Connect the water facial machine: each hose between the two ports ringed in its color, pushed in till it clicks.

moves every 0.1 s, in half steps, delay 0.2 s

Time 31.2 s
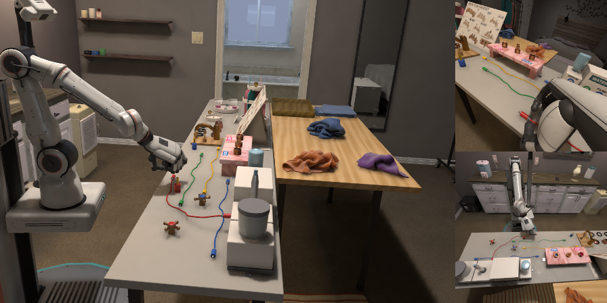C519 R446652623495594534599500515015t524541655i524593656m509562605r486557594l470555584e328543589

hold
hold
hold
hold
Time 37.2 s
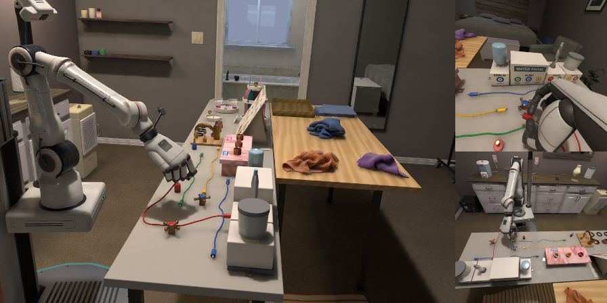C519 R467640570517593533578508437000t524549655i529577657m509564589r486561580l469559572e335541594

R528500396496538498500
R528506394496538498500t504516492
R528510396494538499500
R526512396494538499500
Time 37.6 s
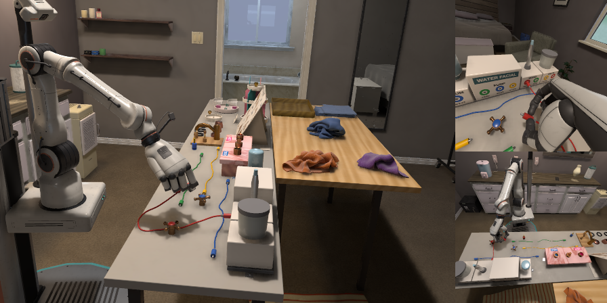C519 R473640548526593526557507418000t524549655i529577657m509564589r486561580l469559572e346540592

R526516396494538499500
R526520398494538499500
R528524398494538499500
R528524400494538499500
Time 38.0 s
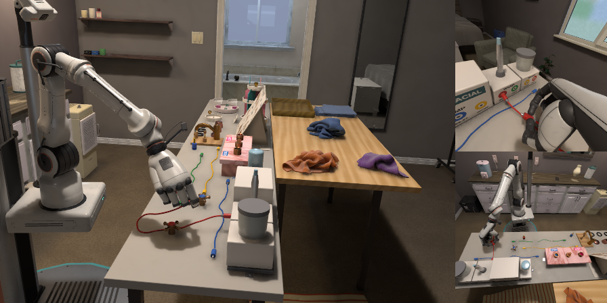C519 R479644525532594516533505406000t524549655i529577657m509564589r486561580l469559572e359540586

R528526400494538499500
R527526402496536498500
R525524406496536498500
R524522415494534501500t505516492
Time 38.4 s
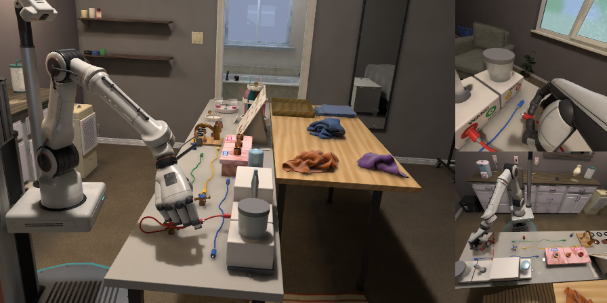C519 R486649503535594505507503400000t524549655i529577657m509564589r486561580l469559572e375544577

R518518433494526501500
R513512454496518498500
R505504477
hold
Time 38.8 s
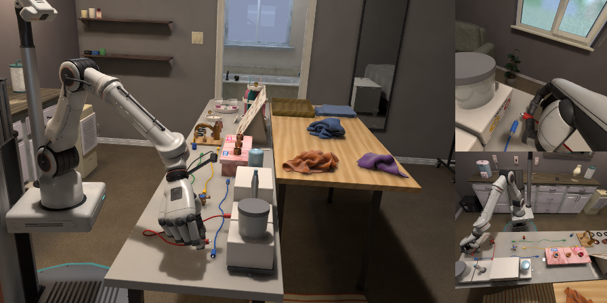C519 R490653488535594496487501401000t525549655i529577657m509564589r486561580l469559572e386549570

R498500500t504512494i499488492l500500499
R498500502t504508497i499492495m500500499r499501499
Rt503507497i499493496
Rr500500499l501500500
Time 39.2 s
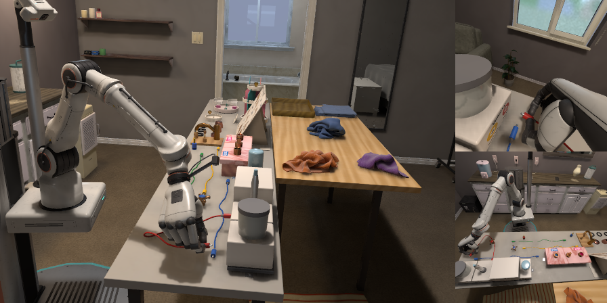C519 R490653487535594495487500401001t526549655i526577657m509564589r486561579l468559572e386550570

R498498502
hold
R498496502
hold
hold
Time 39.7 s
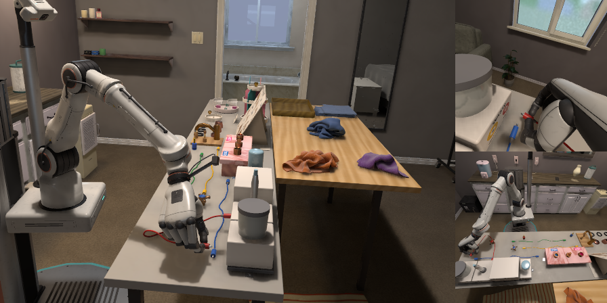C519 R490653487535594495487500401001t527548655i526577657m509564588r486562579l469559572e386550570

hold
R510498501500498500500
R522496499500496500500
R532496500500494500500
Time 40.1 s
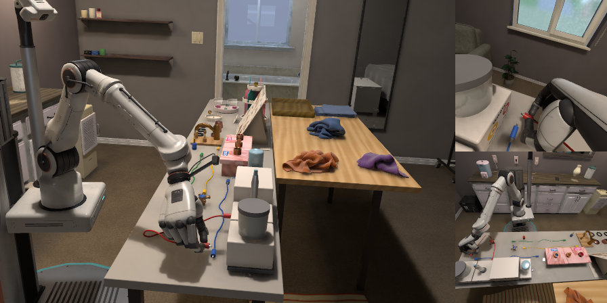C519 R491653487535593495487500401001t527548655i526577657m509564588r486562579l469559572e387550570

R536494500500492500500
R532496500t499507496m500500501
R522496499
R512498499
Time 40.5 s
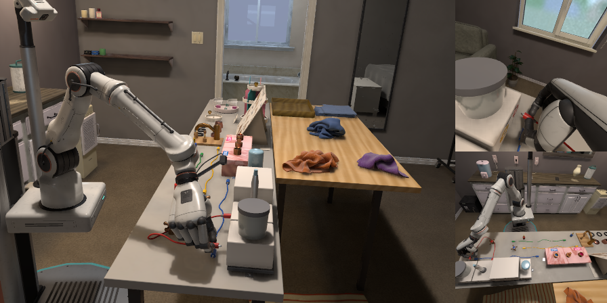C519 R498653487535594497492500400001t527548655i526577657m509564588r486562579l469559572e391552568

R506498499
R502498500
R502498500
R502500498
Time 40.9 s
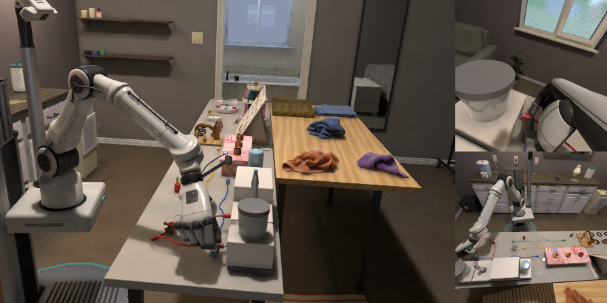C519 R501653486535594497492500400001t526548654i526577657m509564589r486562579l469559572e392553567

R502500500
R502498500500506500500t501509497i502492495r499500500
R504496502500510500500t501511496i502490494
R504496502t501512495i502489493
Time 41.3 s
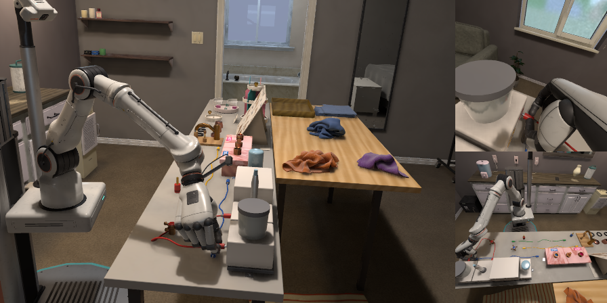C519 R501653486535594497490500401001t525548654i526577657m509564589r486561579l469559572e393554567

Rt502514494i503487492
Rt502515493i503485491
Rt502516493
Ri502484490
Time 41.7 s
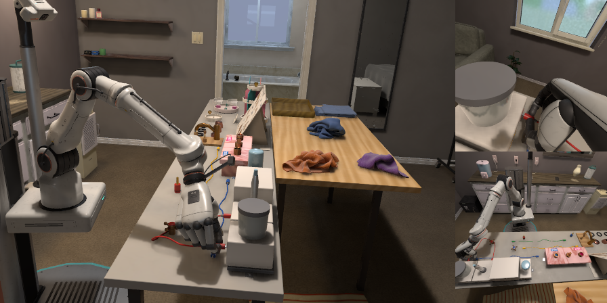C519 R501653486535594496487500401000t525549654i528577657m509564589r485561579l469559572e394555567

hold
hold
hold
R504496502498504500500
R508496501498506500500
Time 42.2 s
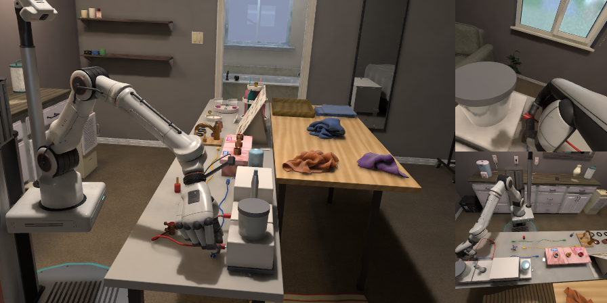C519 R501653486535594496487500401000t525549654i526577657m509564589r485561579l469559572e394555567

R510496501500508498500
R510494499500508498500
R512494499500506500500
R514494498500506500500
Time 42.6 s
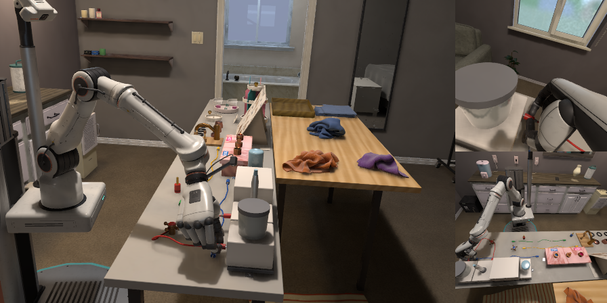C519 R502653486535594494482500402000t524549654i526577657m509564589r485561579l469559572e396556567

R516494500500508500500
R514494498498508500500
hold
hold
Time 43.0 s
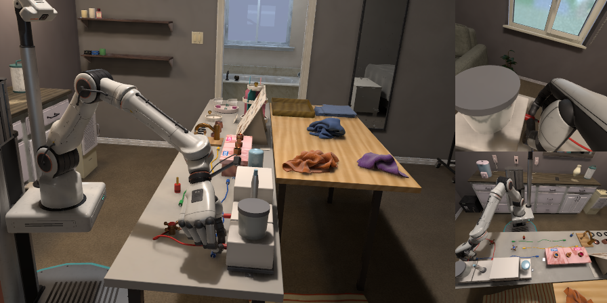C519 R504652486534594492477500403000t522549654i526577657m509564589r485561579l469559572e398557567

hold
R500498500
R494500499
R494500499t507516493
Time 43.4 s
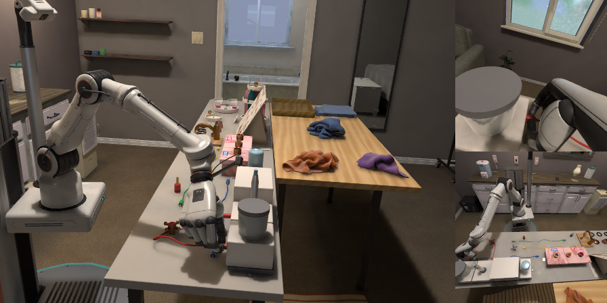C519 R504652486534594491476500403000t521549654i526577657m509564589r485561579l469559572e398557567

hold
R496498498
hold
Rt504512495i502488493
Rt501504499i501496498
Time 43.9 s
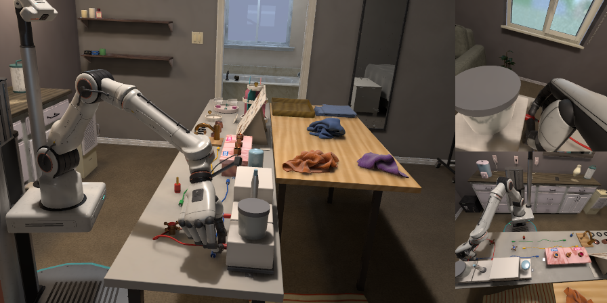C519 R503652486534594491477499403000t523549654i526577657m509564589r485561579l469559572e398557567

Rt500499500i500501500l500500501
Rt500499500i500502500l500500501
Rt500498500i500503500l501500500
Rt500498500i500503500l501500500
Rt500494500i499507500m500499502r500499502l501499501
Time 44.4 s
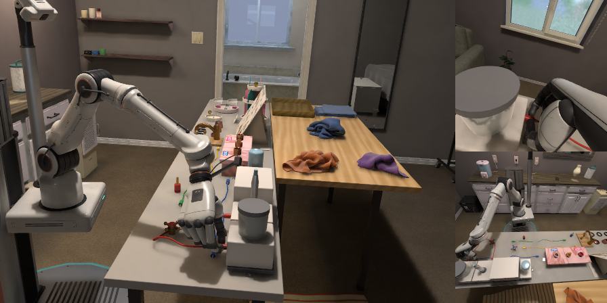C519 R503652485534594491476499403003t523547655i526578657m509564589r485561579l468559572e398557567

Rt501491500i499510499m500499508r500500505l500500504
Rt501494500i499509499m500497511r500498505l501498505
Rt501499500m500498511r501497509l502497508
Rt500504500m500500508r500498506l502497507
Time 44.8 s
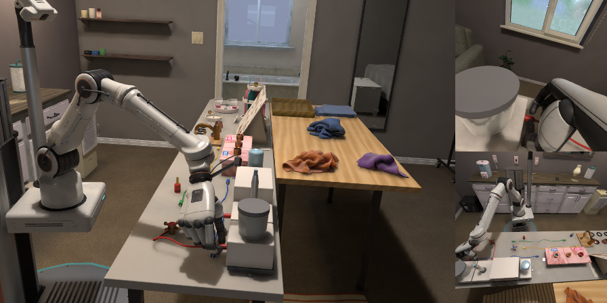C519 R503653485534594491476499403015t524539655i525588656m509562596r485561583l468559575e398557567

Rt500504500m500501505r500500505l500500504
Rr500500503l500500503
Rm500500502r500500503l501500503
R496496502l501500502
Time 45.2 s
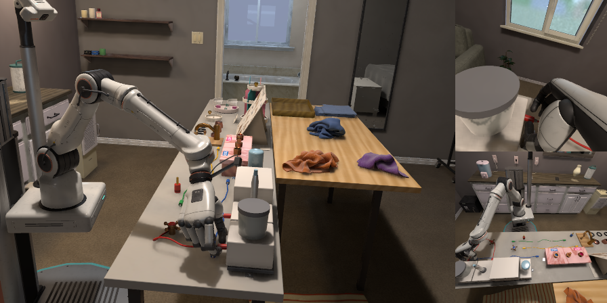C519 R503653485534594491476499403012t524542655i525590656m509562604r486559590l469556582e398557567

R486484504r500499502l501500501
R473470507
R456460523
R449462546t500497500i499503500
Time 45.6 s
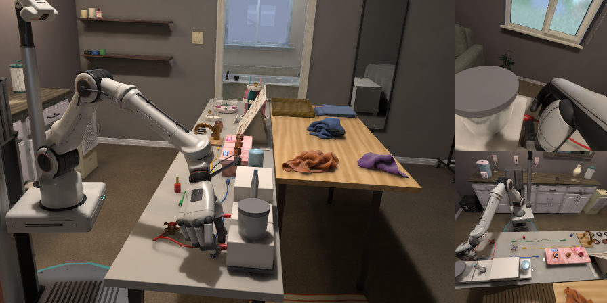C519 R500649486534593491476499403011t524543655i525590656m509562605r486558593l470556584e395554568

R452470572502502500500t499491500i498508500
R458482590
R459490597500502502500t500494500i499505500
R460492601500504502500
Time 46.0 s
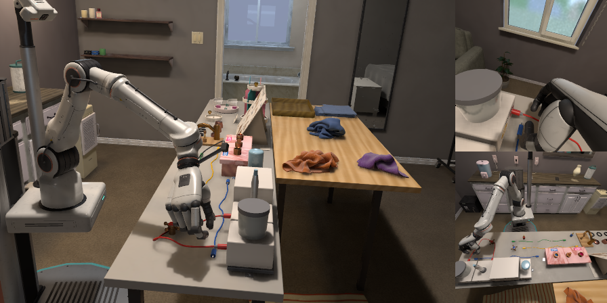C519 R490643500535593491475500403022t523536655i524597656m509562605r486557594l470556584e383547576

R459492599
R461492599502502502500
R461494597504502502500
R461496597504502502500
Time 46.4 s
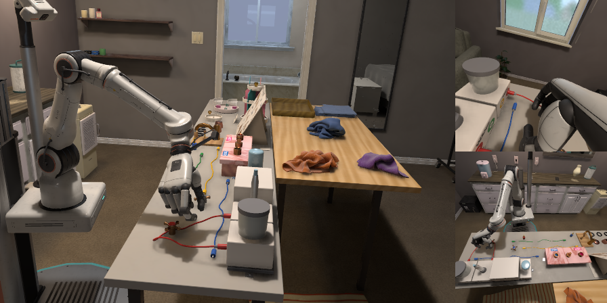C519 R482641521535593489473499404024t524534655i524598656m509562605r486557594l470556584e372543584

R459498597502502502500
R461500597502502502500
R461504599
R461506599502502502500
